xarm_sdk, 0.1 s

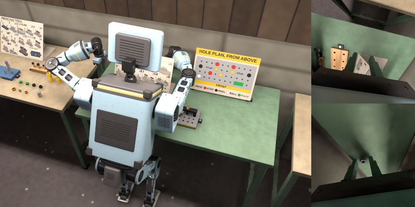R 678 -15 19, 5 43 -90, -99 13 0, 34. L 375 336 167, 0 0 -100, 100 -1 0, 36. Base. Camera -962 -574 1468, 64 25 -73, 33 -94 -4
right.set_servo_cartesian([678.3, -14.9, 18.9, 179.7, 25.8, -97.5])
right.set_gripper_position(260)
left.set_servo_cartesian([375.0, 335.9, 166.6, -180.0, 0.2, 89.5])
left.set_gripper_position(279)
base.move(0.0, 0.0, 0.0)

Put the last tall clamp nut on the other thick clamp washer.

right.set_servo_cartesian([678.4, -15.3, 19.2, 179.7, 25.8, -97.5])
right.set_gripper_position(11)
left.set_servo_cartesian([374.9, 335.6, 166.7, -180.0, 0.2, 89.5])
